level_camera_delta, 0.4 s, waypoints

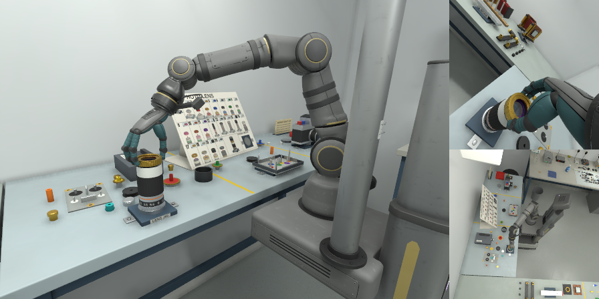R -171 172 530, 1 100 0, -77 1 -64, 51, tips 13 8 105, 20 71 105, 5 72 105. Base. Camera 314, 0 27 96, 100 -2 0

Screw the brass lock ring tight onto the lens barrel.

R500500501500602500485t501528495i499486498m499485497 B500500500
